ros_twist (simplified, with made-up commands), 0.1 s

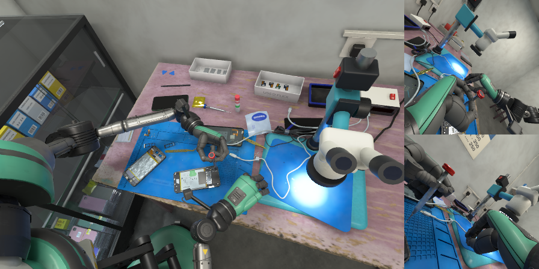R 514 85 48, 61 10 -79, 76 24 61, 0, tips 14 39 124, 22 48 125, 4 50 125, -12 51 122, -28 53 109. L 434 183 95, -46 -88 -14, -89 46 2, 0, tips 18 -37 105, 19 -54 107, 6 -46 62, -10 -43 56, -22 -42 51. Camera 362 -77 694, 13 52 -84, 88 -45 -15

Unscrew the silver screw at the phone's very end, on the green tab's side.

right_twist: {linear: {x: 0.000, y: 0.000, z: 0.000}, angular: {x: 0.00, y: 0.00, z: 0.00}}
right_gripper: {position: 0.000}
right_thumb: {thumb_x: 0.000, thumb_y: 0.000, thumb_z: 0.000}
right_index: {index_x: 0.000, index_y: 0.000, index_z: 0.000}
right_middle: {middle_x: 0.000, middle_y: 0.000, middle_z: 0.000}
right_ring: {ring_x: 0.000, ring_y: 0.000, ring_z: 0.000}
right_little: {little_x: 0.000, little_y: 0.000, little_z: 0.000}
left_twist: {linear: {x: -0.006, y: 0.005, z: 0.003}, angular: {x: -0.01, y: 0.00, z: -0.69}}
left_gripper: {position: 0.001}
left_thumb: {thumb_x: 0.000, thumb_y: 0.000, thumb_z: 0.000}
left_index: {index_x: 0.000, index_y: 0.000, index_z: 0.000}
left_middle: {middle_x: 0.000, middle_y: 0.000, middle_z: 0.000}
left_ring: {ring_x: 0.000, ring_y: 0.000, ring_z: 0.000}
left_little: {little_x: 0.000, little_y: 0.000, little_z: 0.000}
